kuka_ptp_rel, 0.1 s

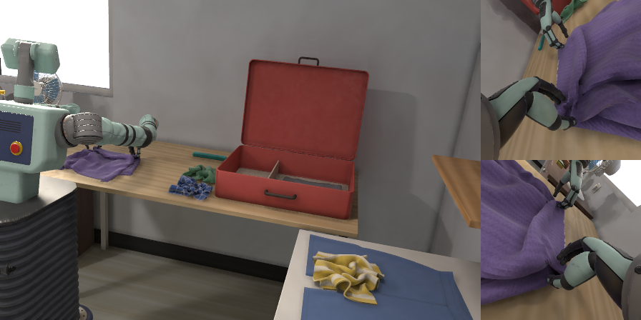R joints 77 33 -48 47 108 -71 -23, 684 -124 45, 0 -1 -100, 49 87 -1, 32, tips 12 18 104, 17 64 105, 4 61 105. L joints 84 35 -69 46 123 -62 -27, 685 114 45, 0 1 -100, -49 87 1, 36, tips 12 -14 105, 17 -62 105, 3 -64 105. Torso joints 186. Base. Camera -1256 -1110 748, 93 21 -31, 25 -97 8

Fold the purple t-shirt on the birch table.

R: PTP_REL {A1 0.15, A2 0.89, A3 -0.18, A4 1.69, A5 -0.35, A6 -0.10, A7 2.04}
R: GRIP(35.1)
L: PTP_REL {A1 0.42, A2 1.09, A3 -0.34, A4 1.81, A5 -0.58, A6 0.21, A7 1.93}
L: GRIP(35.6)
